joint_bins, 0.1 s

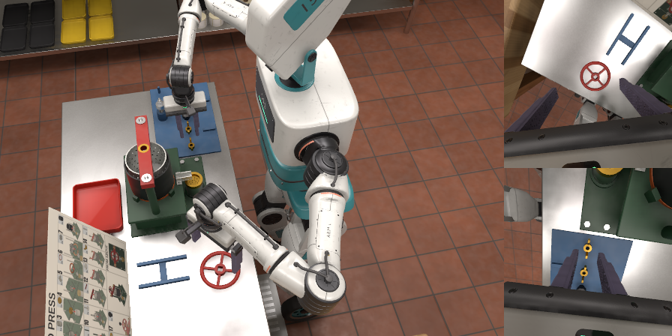R joints 98 55 -112 128 84 -75 -16, 345 -211 85, 0 0 -100, 100 -2 0, 40. L joints 102 74 -91 128 100 -97 -87, 340 300 205, 0 0 -100, 62 -79 0, 128. Torso joints 388. Base. Camera 388 879 1409, -13 -56 -82, -98 22 1

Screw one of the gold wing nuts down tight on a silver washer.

123 127 125 126 121 133 129 79 132 128 121 129 127 131 128 255 131 128 128 128
